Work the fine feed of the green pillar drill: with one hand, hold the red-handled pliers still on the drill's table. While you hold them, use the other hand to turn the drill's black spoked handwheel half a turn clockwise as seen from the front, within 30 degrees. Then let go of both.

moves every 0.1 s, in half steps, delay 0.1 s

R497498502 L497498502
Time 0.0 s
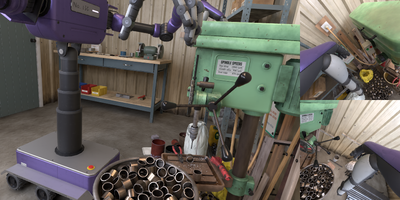C514 R504488398500600500594500465168t526482716i537682718m507683719r478684713l451681680e371478383 L593478573500600500406500535168t526519716i537318718m507317719r478316713l451319680e530461689

Li499500500m500503500
Li497500500m500534497r500518502l500504502
Li493500499m501577474r501572489l503539511
Li492500499m503595433r503603448l510593493
Li493500499m503568425r504588407l513606444
Lm503529446r503540419l507566419
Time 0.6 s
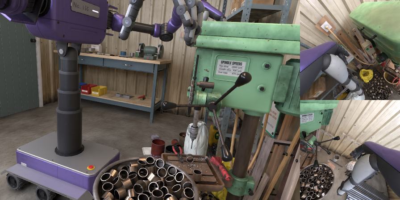C514 R504488398500600500594500465168t526482716i537682718m507683719r478684713l451681680e371478383 L593478573500600500406499535128t526519716i529318717m509410673r479409681l457390686e530461689

Lr502507457l502518438
Lm501502489l500499473
Lm500500492r501500496l501500492
R498500501t500504501i500496501m500496500r500496500l500497502 L497500499t500496501i500512502l502500495
R500502507498498497500t500511501i500488501m500488500r500488500l500491505 L492512498t500488501i500519502l501499497
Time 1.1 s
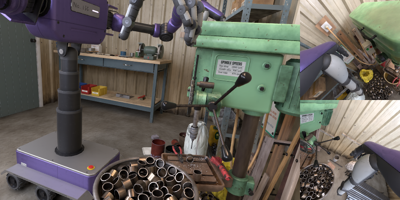C514 R504488398500600500594500465168t526482716i537682718m507683719r478684713l451681680e371478383 L593478573500600500406500535121t526519716i526319717m511424631r483430617l462432606e530461689

R501508513496496493500i500487501m500488500r500488500 L488528496497496499500i500517501
R503514524493494488500t500513500i500489500m500488500r500488500l501493504 L482550494496494500500t500487500i500513500
R504520533491490485500t500512500i500489500m500488500r500488500l501492504 L477566493496494500500t500488500i500513500
R506526543487488482500t500513500i500489500m500488500r500488500l501491504 L469584488496492500500t500486500i500514500
R507530550486486481500t500513500i500489500m500488500r500488500l500490504 L466596486493490500500t500486500i500513500e489562505
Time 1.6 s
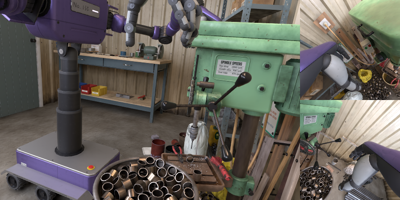C514 R506491403509599493595489471136t526501718i537662720m507664719r478664713l452667687e364482383 L590490571500600497405501531088t527499717i527346719m511424630r483430616l463432604e528471692

R506532555487486480500t500513500i500489500m500488500r500488500l500492503 L463604485491490501500t500487500i500513500
R505532558489486479500t500512500i500489500m500488500r500488500l500491502 L464606487492490502500t500488500i500513500
R506532560489486479500t500511500i500489500m500488500r500488500l500487501 L461604486492490502500t500488500i500512500
R506534560487484480500t500510500i500489500m500488500r500488500l500486501 L460602485492490502500t500489500i500512494
R506534560488484481500t500510500i500489500m500488500r500488500l500488500 L462600484492490502500t500489500i500511487e479564496
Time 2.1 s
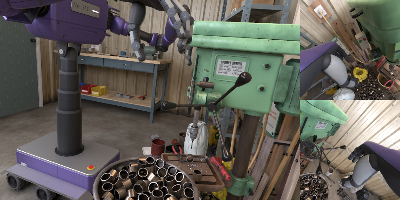C514 R510500417530594482593467486099t526519718i537645720m507645719r478645713l452649691e354490384 L580518567501599489402503521057t527479717i527366719m511424630r483430616l463432604e522489696

R506532560488486481500t500510500i500488500m500488500r500488500l500488500 L463602483492492502500t500490500i502512480e478560495
R507532557488486481500t500509500i500488500m500488500r500488500l500489500 L463602483494492501500t500490495i501506488e477562493
R506536560487484480500t500509500i500488500m500489500r500490500l500489500 L462602481493490500500t500490489i501504492e475566490
R506536560487484480500t500509500i500494500m500495500r500495500l500495500 L464600480491490501500t501490484i501502498e473566486
R506538560487486480500t500499500m500499500r500497500l500496500 L466600479491490501500t501491483e470564486
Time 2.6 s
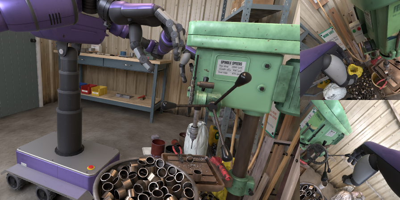C514 R514508433550583475586449503066t526534718i537626720m507626719r478627713l452631691e347500387 L571546561501598482401504511033t527462710i528381699m511424630r483430616l463432604e516505697

R508536559487486480500t500507499i500494499m500497499 L467600478492490502500t501496491i500501499e471562483
R509538556487484480500t500499500i500499500m500499500 L468602475494492501500t501498494e470562478
R509538553487484480500t500508499i500496499m500498499 L469602472493492500500t501498500e470562474
R510540550487486480500t500501500i500502500m500500501 L469602469493490500500t499499504i500503499m500500499r500500499l500500499e468562471
R512542549487486480500t500504500i500499500m500499500 L473602467493490500500t499501504i500501500m500499500r499500500l501500500e466560464
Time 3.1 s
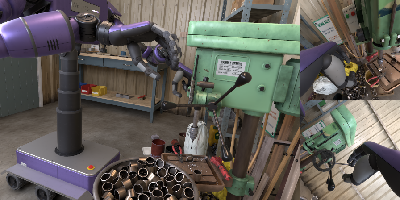C514 R518516448569567473573435522057t526540717i536622719m507624719r478625713l452629691e341516396 L563574554502597476400502503026t529455697i529382698m511424630r483430615l463432604e507521693

R512542547487484480500t500499501i500503501m500500501 L477600463493492500500t500500499l501500500e466556460
R512542539487484480500 L481598462493492500500t501498496i500499501m500500501r500500501e467552457
R513542537487486480500 L482598459494490499500t501498496m500500501e468550452
R515544533485486479500 L484598456494490499500e468548444
R517546527485486479500 L489596452494492499500e467546438
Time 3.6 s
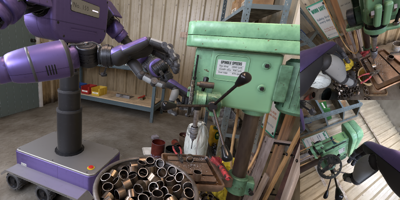C514 R523526460584549475554426540058t526540718i537625720m507624720r478625713l452629691e333535411 L558601543502596471400500495024t529454696i529382698m511424630r483430616l463432604e499535683

R517546520487486480500 L494590452496492498500e469540435
R517546516487488480500 L496586451496492498500e471534431
R516546511488490481500 L500578451496494498500e475528429
R518542506490490483500 L504568453496494498500e478522429
R519538500491492485500 L505562455e479518428
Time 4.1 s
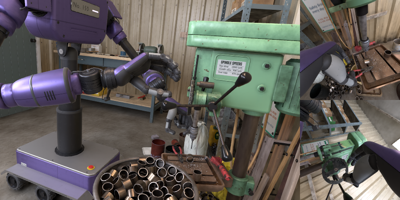C514 R528536465595528483533425557058t526540718i537625720m507624720r478625713l452629691e329559442 L557625529502595468401499489024t529454696i529382698m511424630r483430616l463432604e492543667

R517536497492494486500 L504558457498496497500e478514427
R516530495494496490500 L506550461498496497500e480510430
R513522494496498493500 L507534470500496496500e484506439
R511514495498500497500 L505520481500496496500e491502454
L504506491
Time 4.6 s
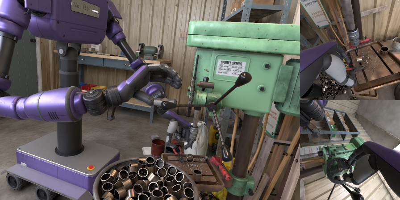C514 R532544465598514488518426565058t526540718i537625720m507624720r478625713l452629691e335569460 L558640519503595468401499487024t529454696i529382698m511424630r483430616l463432604e488545654

hold
hold
hold
hold
hold
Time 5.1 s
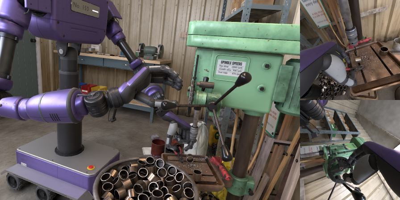C514 R532544465598515487520426565058t526540718i537625720m507624720r478625713l452629691e335568459 L559640518505595468401500486024t529454696i529382698m511424630r483430616l463432604e487545653

R497496499 L499496503
hold
L498496501
hold
hold
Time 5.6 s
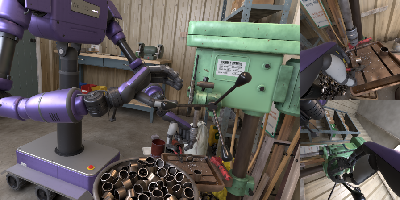C514 R532544464598515487520426565058t526540718i537625720m507624720r478625713l452629691e335568459 L559640518505595468401500486024t529454696i529382698m511424630r483430616l463432604e487545654

hold
Rt516508501i501514501m500505501
Rt561535491i503546498m499528506r499517503l498504500
Rt587571467i507589478m499584499r496554501l493522498
Rt573599437i508602456m500617475r494588486l484556483
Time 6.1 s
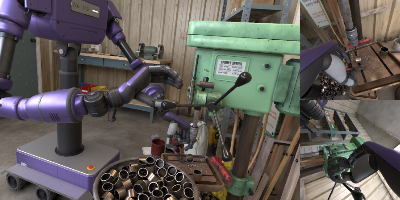C514 R532544464598515488519426565064t567558716i538655720m507642724r478635715l451631691e335568459 L559640518505595468401500486024t529454696i529382698m511424630r483430616l463432604e487545653

Rt514607422i507574456m501605457r493603459l483565472
Rt480576442i504536472m502551469r496564467l486558464
Rt483535470i501511490m501518484r498527481l496521485
Rt491508495i496493508m500500499r499508492l499508493
Rt499481513i485443541m498454525r500476516l501491507
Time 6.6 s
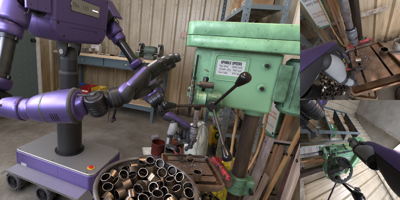C514 R532543465598515488519426565049t603679630i546749673m508760687r470743681l433706659e335568459 L559640518505595468401500486024t529454696i529382698m511424630r483430616l463432604e487545653

Rt486456523i483387551m499362521r505398529l506445524
Rt467432519i489365534m503327456r511336483l521380501
Rt446421498i498397507m505374421r512359425l526375450
Rt453442489i501449495r508431415l515423427
Rt473469491i500488497l510480445
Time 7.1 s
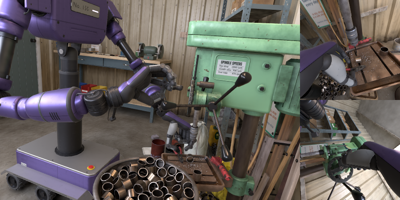C514 R532544464598516486521427565000t558600650i530597722m510578647r482573647l453572641e335568459 L559640518505595468401500486024t529454696i529382698m511424630r483430616l463432604e487545653

Rt486490493i500494498m500497493r500498486
R498498501500498500500t497496497i500494498m500500493r500501492l502501493
Rt497497498i501494498 L500500500
Rt498499499m500501496 L499504498
Rt498500499r500500499 L498506497
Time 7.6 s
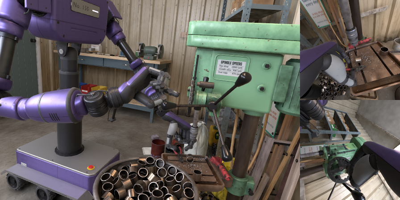C514 R532543465598515488519426565000t538577641i531582717m511576631r483571616l461568605e335568459 L559640518505595468401500486024t529454696i529382698m511424630r483430616l463432604e487545653

L499508498
R498498501i499503501 L499508498
Ri499503501 L499506498
L498506497
L501506497
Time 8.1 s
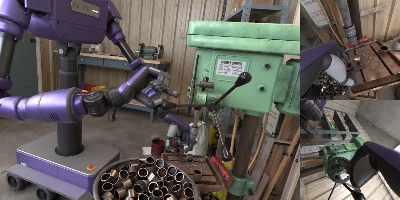C514 R532544465598515488519426565000t537577640i530582718m511576630r483570616l461568605e335568459 L559643517505595468401500486024t529454696i529382698m511424630r483430616l463432604e486546651

L499506498
L499506498
L498506497
L500506496
L498506497
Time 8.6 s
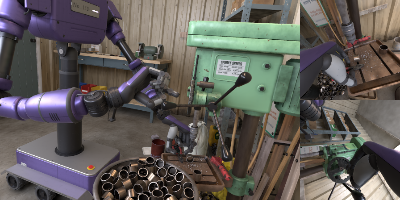C514 R532544465598515488519426565000t537577640i530583718m511576630r483570616l461568605e335568459 L559645516505595468401500486024t529454696i529382698m511424630r483430616l463432604e485546649

L499506498
L499506498
L499508498
L499508498
L499506498
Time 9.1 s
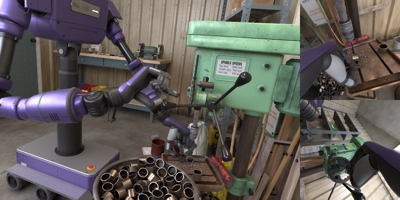C514 R532544465598515488519426565000t537577640i530583718m511576630r483570616l461568605e335568459 L559648515505595468401500486024t529454696i529382698m511424630r483430616l463432604e485547648

L499502498
L497502499
L497506499
L497508499
L498496501
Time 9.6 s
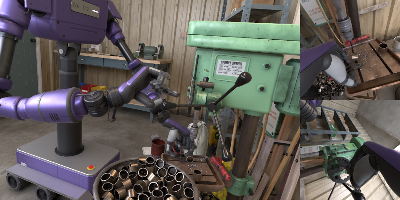C514 R532543465598515488519426565000t537577640i530583718m511576630r483570616l461568605e335568459 L560649515505595468401500486024t529454696i529383698m511424630r483430616l463432604e484547647

Li499500500
L498498501
hold
hold
hold
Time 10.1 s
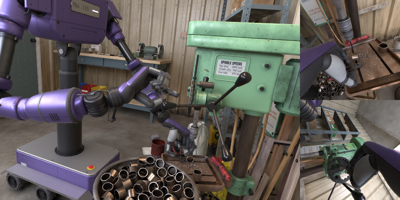C514 R532544465598515488519426565000t537577640i530583718m511576630r483570616l461568605e335568459 L559649515505595468401500486024t529454696i529382698m511424630r483430616l463432604e484547647

hold
L498496501
hold
hold
hold
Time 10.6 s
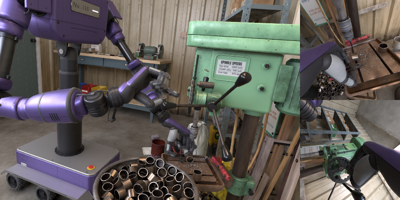C514 R532544465598515488519426565000t537577640i530583718m511576630r483570616l461568605e335568459 L559649515505595468401500486024t529454696i529382698m511424630r483430616l463432604e484547647

R504500500 Lt501496500i501505500
R511502495
R521506492 Lt500497500
R526508489 Lt500495500i500505500
R528510488 Lt500495500i500505500
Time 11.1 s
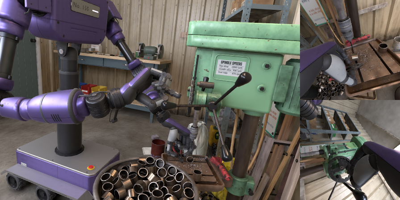C514 R536545463598515488519426565000t537577640i530583718m511576630r483570616l461568605e340568459 L559649515505595468401500486019t529451696i530387698m511424630r483430616l463432604e484547647

R528510488 Li500505500
R529510487 Lt500497500i501505500
R528508488 Lt500498500i501505500
R524506490 Lt500497500i501505500
R520508490 Lt500497500i500505500
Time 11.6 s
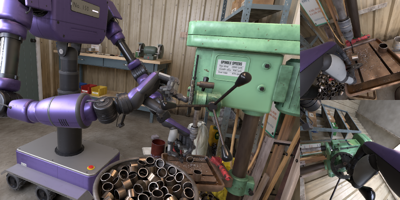C514 R544548460598514488519426565000t537577640i530583718m511576630r483570616l461568605e348568459 L559649515505595468401500486009t530445696i531394698m511424630r483430616l463432604e484547647

R518504491 Lt500497500i500505500
R515504493 Lt500496500i500505500
R509502495 Lt500500499i500502499r500500499
R505500497 Lt500498498i500504497m500500496r500499497l500500497
R502498499 Lt501495497i501506496m500501494r500500495l501500495
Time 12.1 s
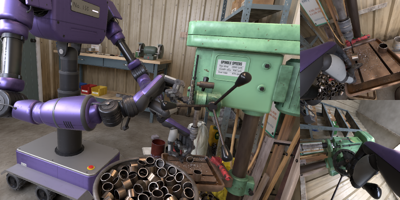C514 R548550457598515488519426565000t537577640i530583718m511576630r483570616l461568605e352568459 L559649515505595468401500486006t529443696i531397699m511424630r483430615l463432604e484547647

Lr500500495
Lt501493498i501506498m500500494r500500495l501499496
Lm500500494r499500495l501499496
Li501507498m500500494r499499495l501499496
R499502503 Lt500492498m500500495r500499495l500499496
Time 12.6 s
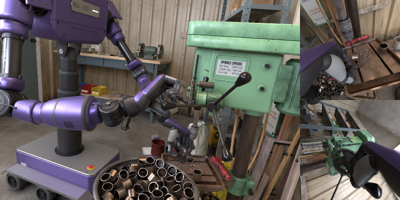C514 R549550457598515488519426565000t537577640i530583718m511576630r483570616l461568605e352568459 L559649515505595468401500486004t530443696i531399698m511424620r483430607l463430597e484547647

R500508507 Lm500500495r500499495l500499496
R500514512 Lm500500495r500499495l500499496
R502518518 Lt501492497i501507497m500499495r499499496l500499496
R504520526
R506518532 Lm500498498r499498498l500498498
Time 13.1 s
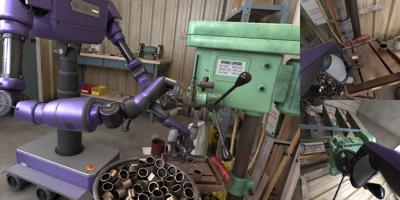C514 R549553460598515488519426565000t537577640i530582717m511576630r483570616l461568605e353569463 L559649515505595468401500486004t529442696i531399698m511424612r483429600l462429591e484547647

R507514542 Lm500498498r500497498
R508504544i499503501
R508492544i499504501 Lm500499499r500497499
R506484541i499505502e526502515
R506474536
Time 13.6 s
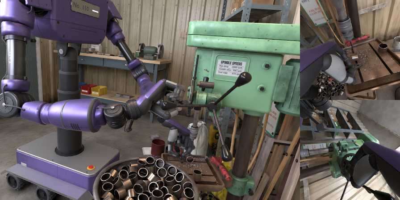C514 R551555470598515488519426565000t537577640i531580717m511576630r483570616l461568605e354571469 L559649515505595468401500486006t529442696i531399698m511421609r483425598l462427589e484547647

R504468530i499508503
R505460523i499507502
R504456514i498511504
R502454503
R499458494i498509503
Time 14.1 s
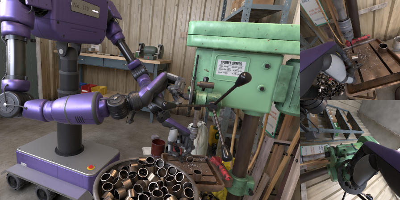C514 R553547477598515487520426565000t537577640i530583718m511576630r483570616l461568605e355570465 L559649515505595468401500486006t529442696i531399698m511421609r483425598l462427589e484547647

R497464488i499503501
R495472489
R495478489i500499500
R496482490
R499490494
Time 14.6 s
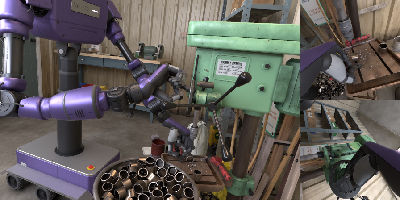C514 R552539474598516488520426565000t537577640i530585718m511576630r483570616l461568605e355567457 L559649515505595468401500486006t529442696i531399698m511421609r483425598l462427589e484547647

Ri499500500
Ri500499500
Ri499500500
R497498499i500501500 Lt501494498i501505498
R494502501 Lt500498499i500502499
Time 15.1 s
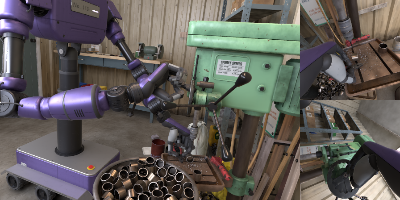C514 R552539474598515488519426565000t537577640i530584718m511576630r483570616l461568605e355567458 L559649515505595468401500486006t529442696i531399698m511421609r483425598l462427589e484547647

R490504504 Lt500501500i500499500l500500501
R484506508 Lt500502500i500498500l500500501
R476506507i499504501 L498496501t500504500i500496500l501500500
R468504508 L498490504t500505500i499495500l501500500
R461500505i499503501 L497480507t500511500i498486500m500502509r500504505l502503504
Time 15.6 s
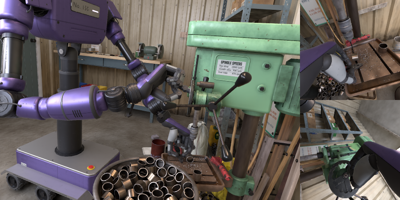C514 R548541475598515488520426565000t537577640i531581717m511576630r483570616l461568605e350568459 L559648515505595468401500486010t529445696i531395698m511421609r483424598l461427590e484547648

R455498504 L496468512t499512507i496480510m500501510r500502505l500502504
R449498501 L493460519t498519519i497482519m500501510r500503512l501503509
R443494495 L489454523t497518520i498489517m500500510r500502509l501501505e515492524
R438490491 L483448529t498512513i500497508m500501509r500500507l501501503e517490532
R436490488 L479440539i500494504m500501508r500500504l500500503e516490542
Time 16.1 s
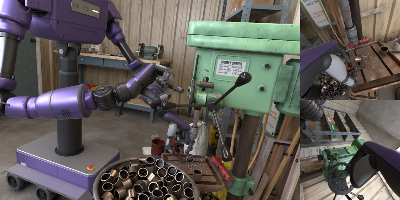C514 R535540475598515488520427565000t537577640i530582718m511576630r483570616l461568605e336568458 L558639519506594467401501485045t527469715i527372717m511423624r483429610l462430598e487547657

R436490488 L472436546r500500504e513492548
R438490484 L467438549t502500500l501500503e512492549
R439490481 L463442551t501500500r500501502l501500503e512492549
R440488476 L463442551t500499500
R441488477e467492499 L463446554t499500500l500501502
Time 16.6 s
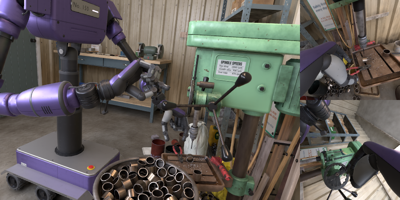C514 R519538470598515488519426565000t537577640i530582718m511576630r483570616l461568605e320565456 L550622532507594467401502485049t527471718i527366720m511424630r483429615l462431602e488546674

R453490482 L468458543t499500500l501501502
R467492485 L475472532
R485496491 L486488516
hold
hold
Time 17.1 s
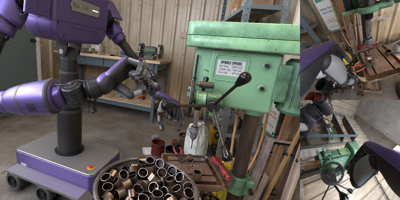C514 R510536466598515488519426565000t537577640i530582718m511576630r483570616l461568605e313563457 L543614541506594467401501485049t526470718i527366720m511424630r483430615l463432604e488545682

hold
L498496501
R497498502
hold
hold
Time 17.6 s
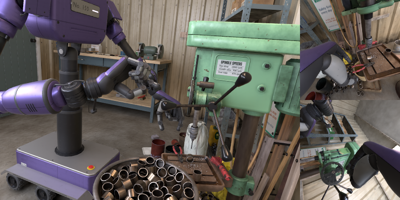C514 R510536466598515488519426565000t537577640i530582718m511576630r483570616l461568605e312563457 L544613540505595468401500486049t526470718i527366720m511424630r483430615l463432604e488545681

hold
hold
hold
hold
hold
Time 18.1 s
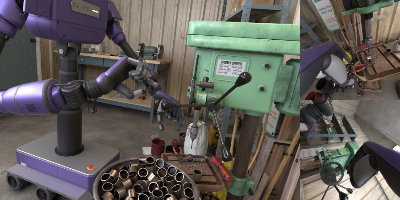C514 R510536466598515488519426565000t537577640i530582718m511576630r483570616l461568605e313563457 L544614540505595468401500486049t526470718i527366720m511424630r483430615l463432604e488545681

hold
hold
hold
hold
hold
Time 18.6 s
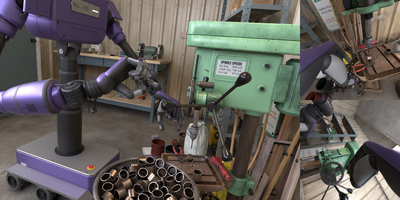C514 R510536466598515488519426565000t537577640i530582718m511576630r483570616l461568605e313563457 L544614540505595468401500486049t526470718i527366720m511424630r483430615l463432604e488545681

done
